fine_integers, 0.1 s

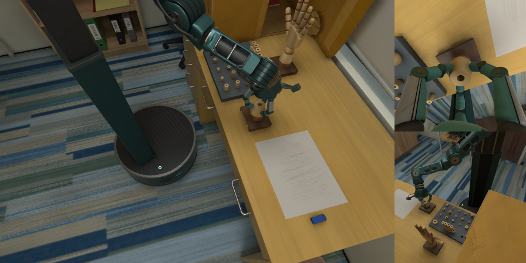R 314 -453 832, 0 0 -100, -97 -23 0, 40, tips 0 -27 152, 24 14 152, -25 14 152. Base. Camera -136 -719 1512, 26 41 -87, 81 -59 -3
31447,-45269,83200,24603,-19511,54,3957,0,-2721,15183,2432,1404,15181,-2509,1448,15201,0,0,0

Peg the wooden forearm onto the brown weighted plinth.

31452,-45282,83044,24601,-19519,70,2493,0,-1269,14613,632,504,14381,-511,450,14304,24,0,6
